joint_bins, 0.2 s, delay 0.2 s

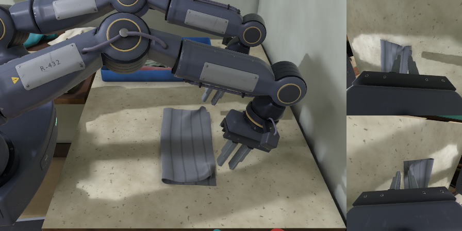R joints -21 84 -65 38 -135 -100 85, 586 -141 56, -41 5 -91, -91 6 41, 20. L joints -6 80 10 27 -26 102 -79, 597 114 57, -41 5 -91, 91 -7 -41, 20. Torso joints 487. Base. Camera 399 -711 611, 9 80 -59, 99 -11 0

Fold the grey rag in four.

115 121 127 147 127 141 112 106 130 110 127 154 129 111 145 106 128 128 128 128
